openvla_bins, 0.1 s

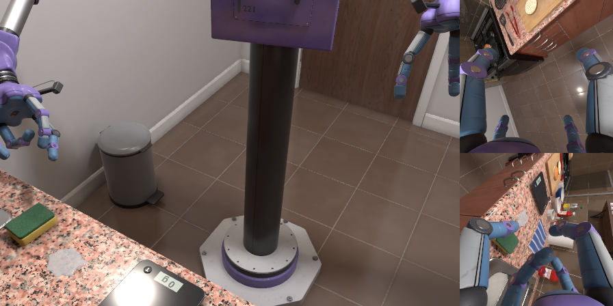R -451 0 1052, 43 85 -31, -52 -5 -85, 101, tips 0 -60 179, 48 0 179, 0 60 179, 22 0 133. L 434 -125 872, 7 100 6, -95 5 31, 195, tips 0 110 179, 110 0 179, 0 -110 179, -110 0 179. Camera 842, 0 -77 -63

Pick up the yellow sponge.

128 131 128 125 137 129 131 128 128 128 128 128 128 128 128 128 129 128 126 128 128 128 128 128 128 255 128 128 128 128 128 128 128 128 128 128 128 128
